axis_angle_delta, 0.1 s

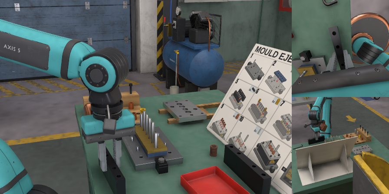R 260 -119 45, 0 0 -100, -99 -12 0, 21. Camera 171 -744 431, 26 91 -34, 96 -27 -1

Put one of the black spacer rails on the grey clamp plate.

position: 0.0 0.0 0.0; gripper: 0.0
